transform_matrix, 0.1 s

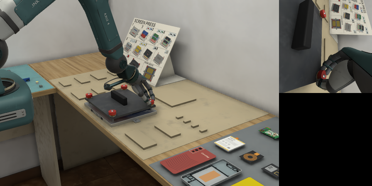R 625 110 55, 36 -34 -87, 70 71 1, 20, tips 15 29 124, 23 64 125, 6 64 125. Base. Camera -45 -924 568, 48 80 -36, 85 -53 -3
matrix: -0.610 0.704 0.363 0.625 0.616 0.710 -0.342 0.110 -0.499 0.015 -0.866 0.055; gripper: 0.020; thumb: 0.015 0.029 0.124; index: 0.023 0.064 0.125; middle: 0.006 0.064 0.125
base: 0.000 0.000 0.000

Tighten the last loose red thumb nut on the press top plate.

matrix: -0.509 0.840 0.187 0.626 0.803 0.541 -0.249 0.108 -0.310 0.024 -0.950 0.054; gripper: 0.005; thumb: 0.017 0.054 0.115; index: 0.022 0.052 0.121; middle: 0.006 0.052 0.120
